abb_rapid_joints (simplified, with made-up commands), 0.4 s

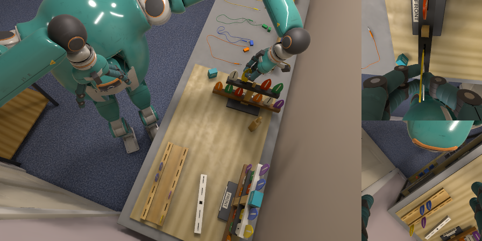R joints 123 45 -60 118 124 -97 4, 263 -16 381, 0 0 -100, -19 98 0, 126, tips 0 -75 146, 12 74 147, -12 74 147. L joints 64 107 -56 97 -60 98 -36, 317 482 239, -28 -20 -94, 70 -71 -6, 0, tips 0 7 145, 12 -7 146, -12 -6 146. Torso joints 470. Base. Camera 664 57 985, -34 15 -93, 41 91 -1
T_ROB_R: MoveAbsJ [123.1,45.2,-60.2,117.6,124.1,-96.8,4.2], v10, fine, tool0;
T_ROB_R: g_MoveTo 126.1;
T_ROB_R: Set_thumb [0.0,-74.9,145.6];
T_ROB_R: Set_index [11.5,73.6,146.7];
T_ROB_R: Set_middle [-11.5,73.6,146.7];
T_ROB_L: MoveAbsJ [63.5,107.2,-56.0,96.7,-59.5,98.2,-35.7], v10, fine, tool0;
T_ROB_L: g_MoveTo 0.0;
T_ROB_L: Set_thumb [0.0,7.0,144.8];
T_ROB_L: Set_index [11.5,-7.1,146.3];
T_ROB_L: Set_middle [-11.5,-6.3,146.4];
Set_torso [469.5];
Set_base [0.0,0.0,0.0];

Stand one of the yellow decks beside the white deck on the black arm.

T_ROB_L: MoveAbsJ [62.8,107.4,-56.4,97.0,-59.4,96.9,-36.8], v20, fine, tool0;
T_ROB_L: Set_thumb [0.0,-3.7,139.3];
T_ROB_L: Set_index [11.5,2.6,142.3];
T_ROB_L: Set_middle [-11.5,3.6,141.8];
